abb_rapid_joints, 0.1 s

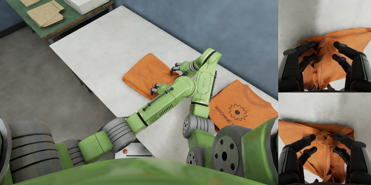R joints 16 -5 44 72 160 121 -101, 557 -237 56, 30 30 -91, -59 -70 -42, 41, tips 18 -29 146, 18 28 146, -18 28 146, -18 -28 146. L joints -56 -2 58 48 104 135 48, 415 -107 57, 30 29 -91, 59 69 42, 40, tips 18 28 147, 18 -28 146, -18 -28 147, -18 28 146. Torso joints 698. Base. Head 0 63. Camera 96 -2 724, 45 0 -89, 0 -100 0
T_ROB_R: MoveAbsJ [15.7,-5.1,44.1,72.4,159.9,121.3,-101.2], vmax, fine, tool0;
T_ROB_R: g_MoveTo 40.8;
T_ROB_R: Set_thumb [18.3,-28.5,146.3];
T_ROB_R: Set_index [18.4,28.3,146.5];
T_ROB_R: Set_middle [-18.4,28.3,146.3];
T_ROB_R: Set_ring [-18.4,-28.3,146.1];
T_ROB_L: MoveAbsJ [-55.6,-2.4,57.9,47.8,104.2,135.0,47.8], vmax, fine, tool0;
T_ROB_L: g_MoveTo 40.4;
T_ROB_L: Set_thumb [18.4,28.5,146.7];
T_ROB_L: Set_index [18.4,-27.9,146.4];
T_ROB_L: Set_middle [-18.4,-28.4,146.7];
T_ROB_L: Set_ring [-18.4,28.4,146.2];
Set_torso [697.9];
Set_base [0.0,0.0,0.0];
Set_head [0.0,63.1];

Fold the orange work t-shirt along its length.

T_ROB_R: MoveAbsJ [16.2,-5.6,45.3,72.2,157.5,123.6,-103.0], vmax, fine, tool0;
T_ROB_R: g_MoveTo 40.4;
T_ROB_R: Set_thumb [18.3,-28.9,146.2];
T_ROB_R: Set_index [18.4,28.1,146.5];
T_ROB_R: Set_middle [-18.4,28.6,146.4];
T_ROB_R: Set_ring [-18.4,-28.1,146.2];
T_ROB_L: MoveAbsJ [-55.9,-2.2,58.4,47.8,104.9,136.2,47.5], vmax, fine, tool0;
T_ROB_L: g_MoveTo 40.0;
T_ROB_L: Set_thumb [18.4,28.7,146.6];
T_ROB_L: Set_index [18.4,-27.7,146.4];
T_ROB_L: Set_middle [-18.4,-28.5,146.3];
T_ROB_L: Set_ring [-18.4,28.8,146.1];
Set_base [-0.2,-0.2,0.0];
